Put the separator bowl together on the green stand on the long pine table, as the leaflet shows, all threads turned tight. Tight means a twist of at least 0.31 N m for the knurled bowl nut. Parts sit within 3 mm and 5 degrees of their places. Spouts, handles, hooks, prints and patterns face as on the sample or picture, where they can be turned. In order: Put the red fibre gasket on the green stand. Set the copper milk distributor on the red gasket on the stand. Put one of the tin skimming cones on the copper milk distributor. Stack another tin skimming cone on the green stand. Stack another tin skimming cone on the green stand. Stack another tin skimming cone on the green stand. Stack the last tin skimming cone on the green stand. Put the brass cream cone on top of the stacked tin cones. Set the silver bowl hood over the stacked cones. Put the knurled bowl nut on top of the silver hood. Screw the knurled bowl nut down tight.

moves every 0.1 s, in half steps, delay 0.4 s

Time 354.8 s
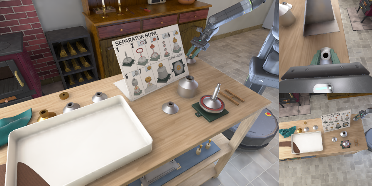C540 R580634500440571462447500585031e684528509

R501458404500484500500
R503458405500484500500
R503458405500484500500
R503458405499484502500
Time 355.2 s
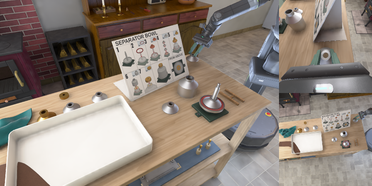C540 R580624486445571457439500579031e688525503

R500460406499484502500
R501462404498484499500
R503464405498484499500
R502462407500484500500
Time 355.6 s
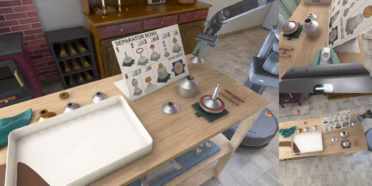C540 R580615464450572451430500571031e690525496

R502462407499486502500
R503464405499486502500
R503464405500486500500
R502464407498486499500
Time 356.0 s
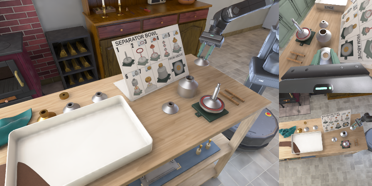C540 R580607443457572445422500562031e689527489

R501468409498486501500
R503470411499488502500
R503478411500488500500
R504486414500490500500
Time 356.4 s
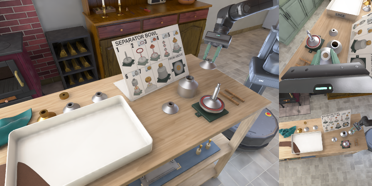C540 R580599422463572441416500554031e687530481

R502494421498490499500
R503500432498492501500
R502506449499494502500
R504508466500496500500
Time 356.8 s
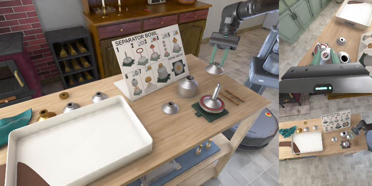C540 R579594402468572438411500545031e683536472

R503506482
R502506494
R502500499499498502500
hold
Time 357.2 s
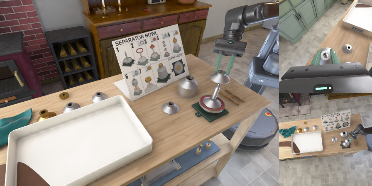C540 R579595388472572436409500540031e680541466

hold
hold
hold
hold
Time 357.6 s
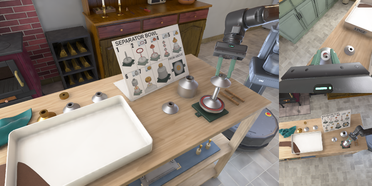C540 R579597387472571436408500539031e679542465

R503496503
hold
hold
R503498503
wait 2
R502506501
R502514501
R502528501
R502536501
R502540501
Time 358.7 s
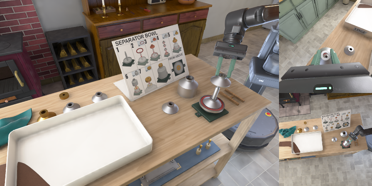C540 R580597387472571436408500539031e679542465

R501538502
R501540502
R502540501
R504548501
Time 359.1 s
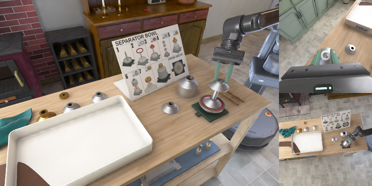C540 R579605387472571436408500539031e678543465

R504552501
R504548501
R503538503500500500529
R501522502
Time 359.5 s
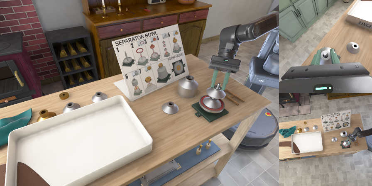C540 R579615387472571436408500539031e676545464

R504510501
R504500501
hold
hold
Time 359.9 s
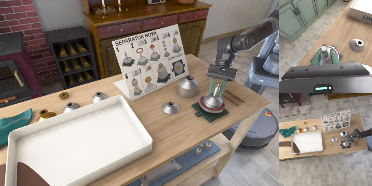C540 R579624387472571435408500539046e674547463

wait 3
R505492506
R507486512
R512476524
R516468532
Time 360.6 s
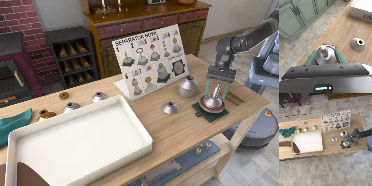C540 R579624387472571436408500539060e674547462

R519464535
R517466534
R513474527
R508484517
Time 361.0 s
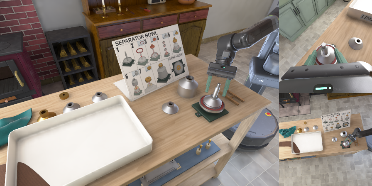C540 R581620392472571435408500539060e677543466

R505490506
hold
R504498501
hold
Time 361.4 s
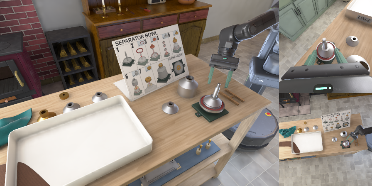C540 R583614397472571435408500539060e680539470

hold
R502492501e498494499
R502480501e499484498
R504468501e500470500
R504456501e500462500
R502448501e502458501
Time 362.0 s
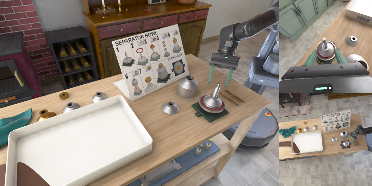C540 R584614397472571436408500539060e681538470

R502450501e500460500
R504456501e500460500
R504458501e500460500
R502456501e498460499
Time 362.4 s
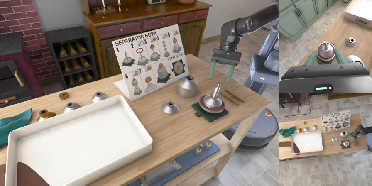C540 R584606397472571435408500539060e681530470

R502456501e498460499
R502458501e498460499
R504458501e498460499
R504456501e500460500
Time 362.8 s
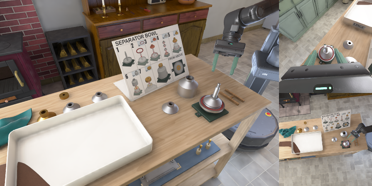C540 R584597397472571436408500539060e681521470

R504456501e500462500
R502460501e498464499
R502460501e498462499
R504460501e498460499
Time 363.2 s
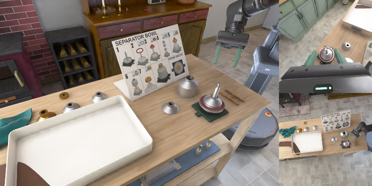C540 R584588397472571436408500539060e681512470

R504462501e498460499
R504470501e497464497
R502482501e497478497
hold
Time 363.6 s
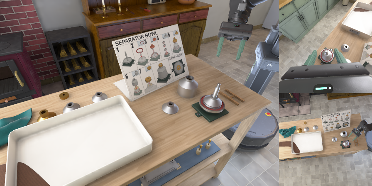C540 R584579397472571436408500539060e681503470

hold
hold
hold
hold
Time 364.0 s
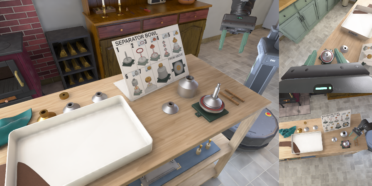C540 R584574397472571436408500539060e680498470

B500499501
B498495502
B496490505
B494483508
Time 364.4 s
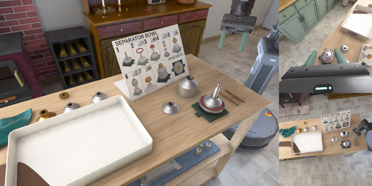C540 R584574397472571436408500539060e680498470

B493477511
R501498502 B491472513
B489467516
B487462519
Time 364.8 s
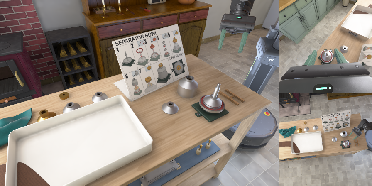C540 R583574398473571435408500538060e678498472

B486457521
B485452523
B484448525
B483445527
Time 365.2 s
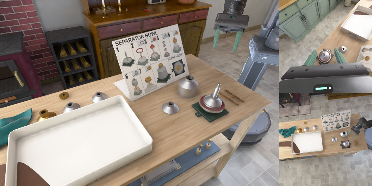C540 R578574400476571434406500533060e670498479

B482442528
B480438530
B480436531
B479434532
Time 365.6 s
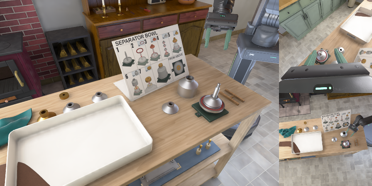C540 R570574403481571432403500526060e655498489

B479432533
B479431534
B479431533
B478431533
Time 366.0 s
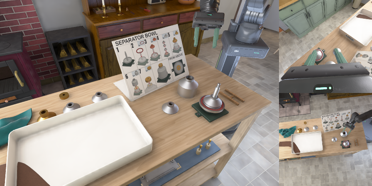C540 R559574407488571431401500517060e637498500

B478432533
B479433533
B480434532
B480436531
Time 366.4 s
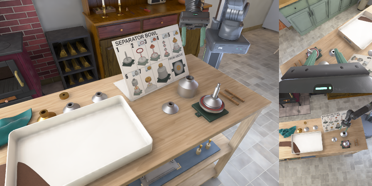C540 R548574409495571430400500507060e615498509

B481438530
B482442528
B483445526
B484449525
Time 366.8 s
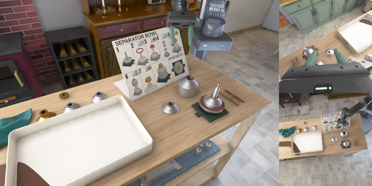C540 R537574410502571430400500497060e594498517

B485453523
B486458521
B487463518
B489468516
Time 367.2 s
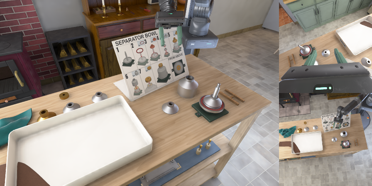C540 R528574410508571430401500488060e576498521

B491473513
B493478510
B495484508
B497490505
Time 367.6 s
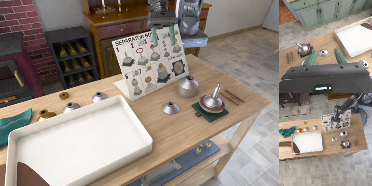C540 R522574410512571431401500483060e563498523

hold
hold
hold
B500498501
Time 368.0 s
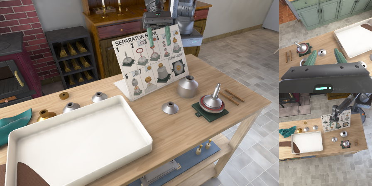C540 R519574409514571431402500480060e558498524

B501491505
B502480510
B504469516
B506460521
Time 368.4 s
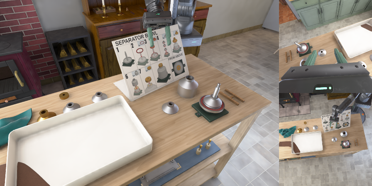C540 R519574409514571431402500480060e557498524

B507453525
B508446528
B509440531
B510437533
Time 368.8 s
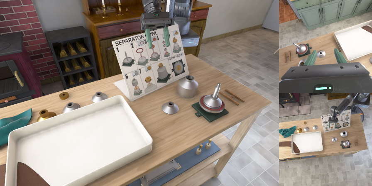C540 R515574401517571432403500475060e549498519

B510435534
B510435534
B510437534
B510440532
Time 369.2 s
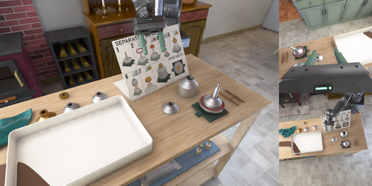C540 R510574389523571434406500467060e533498508

B509445529
B507452525
B506460521
B504469517
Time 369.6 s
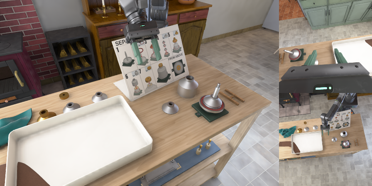C540 R506574373530571436410500457060e516498494

B503479512
B501490506
hold
hold
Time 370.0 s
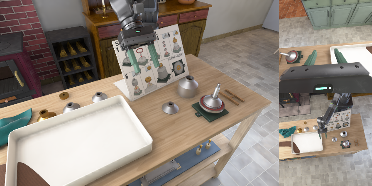C540 R504574362534571439413500451060e506498484

hold
hold
hold
hold
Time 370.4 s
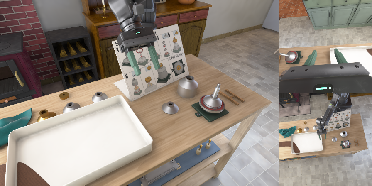C540 R505573361535571439413500450060e505498482

hold
R494502507
R485508510500502500500
R471514514500506500500
R457520519498508499500
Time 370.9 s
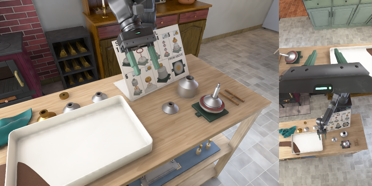C540 R504574361535571439413500450060e505498482

R440530526498510499500
R429536529500512500500
R424540532500512500500
R423542534500512500500
